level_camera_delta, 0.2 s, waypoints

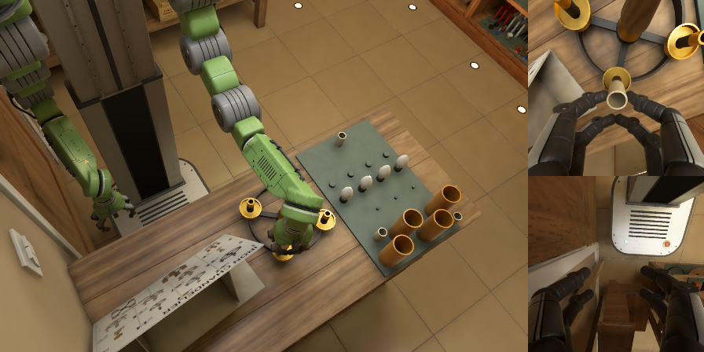R -387 1327 539, 0 100 0, 80 0 60, 70, tips 18 -43 147, 18 43 147, -18 43 147, -18 -43 147. L 147 1041 359, 1 100 0, 100 -1 8, 21, tips 18 20 146, 18 -18 146, -18 -6 143, -18 6 143. Base. Camera 2029, 7 88 48, 100 -8 0

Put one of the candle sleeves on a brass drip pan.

R500500500500500500501t500500500i500500500m500500500r500500500 L500505500500500501484t500489496i500516494m500505498r500495498 B500500500
